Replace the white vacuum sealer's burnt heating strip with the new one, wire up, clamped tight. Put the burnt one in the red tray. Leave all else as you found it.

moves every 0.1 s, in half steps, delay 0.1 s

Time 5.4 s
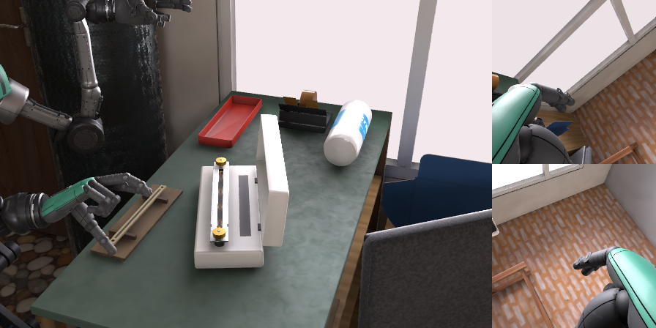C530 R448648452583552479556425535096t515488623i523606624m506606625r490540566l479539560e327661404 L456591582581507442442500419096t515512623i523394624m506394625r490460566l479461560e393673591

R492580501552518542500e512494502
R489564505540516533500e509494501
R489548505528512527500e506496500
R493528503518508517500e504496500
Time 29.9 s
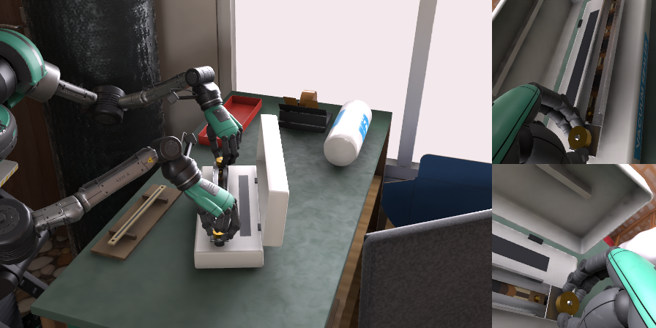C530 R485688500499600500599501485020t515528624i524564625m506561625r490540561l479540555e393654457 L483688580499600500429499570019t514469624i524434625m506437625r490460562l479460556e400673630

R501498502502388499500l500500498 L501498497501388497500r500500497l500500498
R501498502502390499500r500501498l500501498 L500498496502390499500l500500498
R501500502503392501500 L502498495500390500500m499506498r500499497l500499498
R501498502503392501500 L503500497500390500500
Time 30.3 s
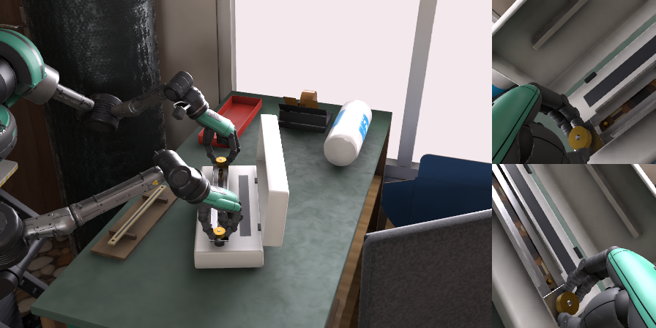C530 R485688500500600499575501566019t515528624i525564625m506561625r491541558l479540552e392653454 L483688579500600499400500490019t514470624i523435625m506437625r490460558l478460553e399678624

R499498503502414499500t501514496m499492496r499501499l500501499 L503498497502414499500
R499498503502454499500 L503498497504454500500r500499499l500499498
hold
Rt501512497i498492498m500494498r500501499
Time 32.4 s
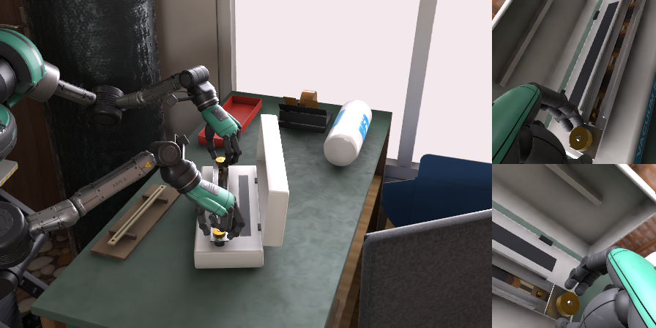C530 R485687500500600500598500481035t515522624i524572625m506572625r490540564l479539559e392655456 L483687579500600501432499573035t515478624i524429626m507428625r490460564l478460559e400672631

R498500501498620501500t500503500i500496500m500496500 L501498497498618501500t500497500i500505499m500503500r500500501l501501501
R498500501498614501500t500505500i500495500m500495500 L501498497497612499500t500496500i500506499m500504500
R496500502499606503500i500495500m500495500 L499498498497604499500t500496500i500505500m500504500
R496500500497570503500t500504500i500495500m500495500 L500500500499570498500t500496500i500499500m500504500
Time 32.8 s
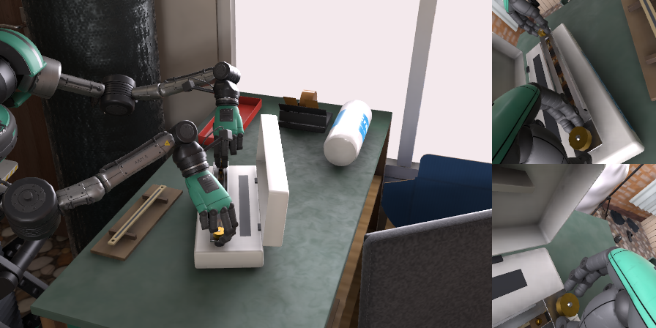C530 R485688500501600501544500410028t515525624i524568625m506568625r490540566l479539559e402651480 L484687579500600500517500599028t515475624i524433625m507431625r490460566l479461560e415656618

Rt500504500i500495500m500495500 Lt500497500m500504500
R496500500498502501500t500501500i500494500m500495500 L499502503500502500500t500497500m500504500
R496500502500496500500t500499500i500499500m500495500 L498498501500494500500t500496500m500505500
R498502501500494500500m500497500 L500500500500494500500m500499500
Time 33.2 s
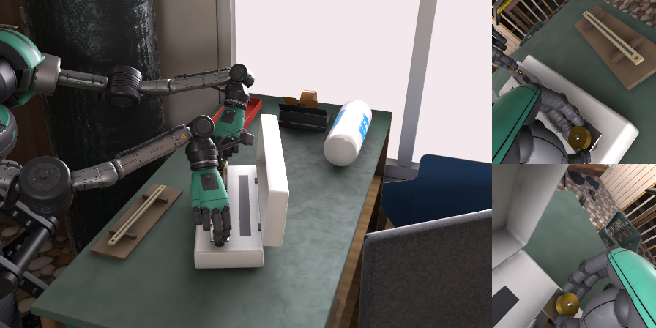C530 R485688500500600500524500403023t515527625i524564626m506563626r490540566l479539559e403649485 L484687579500600500537500593024t515472624i524431625m507434625r490460566l479461560e417652615

R498502501501492502500t500508498i499494498m500498498 L501500502500492500500t500499500m500501500
R500500500501462502500t501513497i499491498m500496497r500500497l500500498 L499500503500462500500t501493498i499504499m499504498r500500499l500499498
R500500500500424500500t501513497m500495498l501500497e477522412 L496500502503422501500t501486496i499507499m499508497r500500497l500500497
R500498500502396499500t501513497m500495498r500500497 L494500500503396501500t502484495i499507498m499509496l501500497
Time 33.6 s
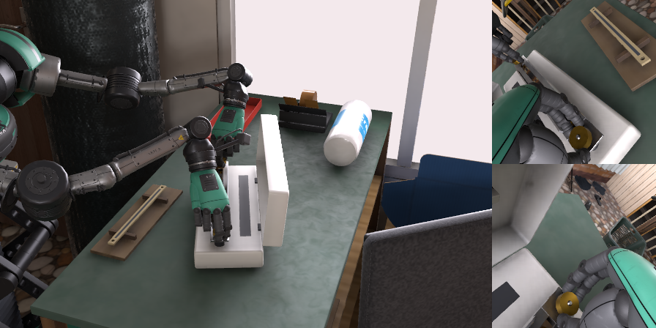C530 R485688500500600500542500409020t515527624i524563626m506561625r490540564l479539558e401652476 L484687579500600500519500598021t515470624i523432625m506435625r491460565l479461559e412659621

R498498501502388499500t502514496i498491497r500500497l501501497 L496498500500388500500i499507498m500509497r500500497l501500497
R500500500503388501500t502515496i498490497m500494498r500500497 L497498499499386498500r500500497
R500500500502388499500t502517495i498489496m499493497r500500497l500500498e460502423 L497498499499386498500l500500498e448548530
R500498500502386499500i498488496r500501497l500500498 L497498499500386500500r499500497l500500498
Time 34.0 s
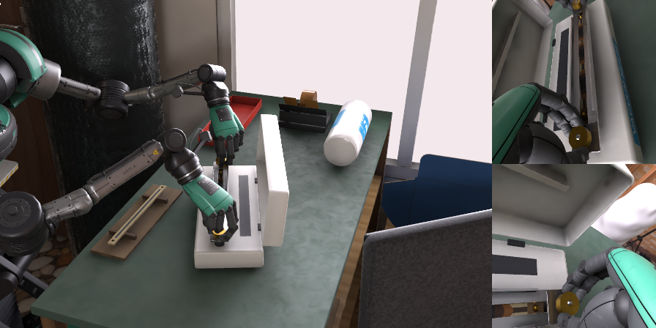C530 R485688500500600500590500456019t515528624i524564626m506561625r490540561l479540555e395655461 L484688580500600501453499588019t515469624i523434625m506437625r491460561l479461556e403669630

R500498500502386499500l500500498 L498500496500384500500
R503498501503388501500t501515496m500493497r500501498l500501498 L498500496500386500500r500499497l500499498
R501498502503390501500 L500500496499388498500
R501498502503392501500 L503500497502390499500
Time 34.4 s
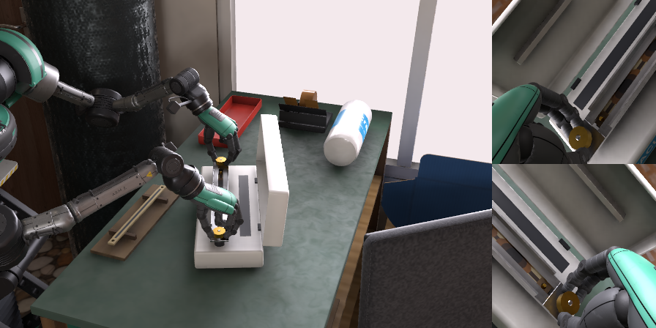C530 R485688500500600499594501534019t515529624i525564626m505561625r490541558l479540552e390654452 L483688580499600500404499528019t515470624i523434624m506437625r490460558l479460553e397675630

R501498502503392501500r499501499l500501499 L503500497502390499500t502483495i500505499m500506498r499499499l500499499
R501498502504414500500 L503500497502414499500
R501498502504454498500 L503500497502454499500
Rt502516495r500502499 Lt505483495i499503500r500498499l500499499
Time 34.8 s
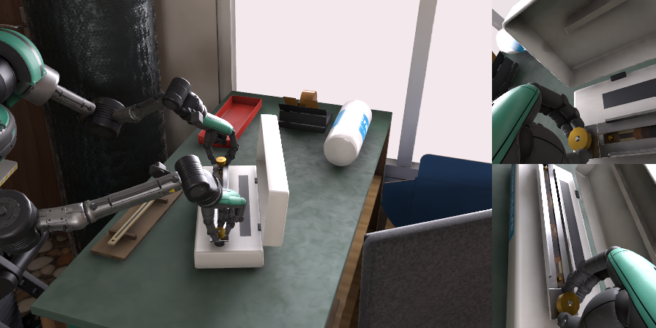C530 R485688500500600500546500589019t515529624i525563626m505561625r490541556l478542551e397650461 L483688579500600499411500455019t512471624i523436624m506438625r490459557l478459552e402677617

R498498501500498500500
hold
Rt501508498i499494498m500497499 L502500499500498500500t503491498i500502499m500503499
R498498501501498502500t500499500i500500501m500499500r500499500 L502500499500496500500t499500500i501500500m500500501r500501500l500500501
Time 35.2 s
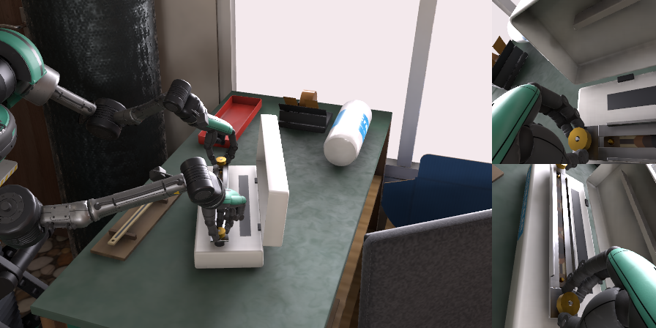C530 R485688500501600500543500590019t515529624i525563626m505561625r490543556l478542551e397650461 L483687579500600500412500453019t513471624i523435625m506438625r490457556l478458551e402677617

R498496501499496503500i500501500m500501500 L502500499500496500500t500501500i500499500m500499500
R498496501498496501500t500499500i500501500m500502500 L502500499500496500500t500501500i500498500m500498500
R498498501500496500500t500498500i500502499m500502499 L500498500500494500500t501501500i500497500m500498500
R498498501500494500500t500497500i500503500m500502500 Lt501501500i500497500m500497500
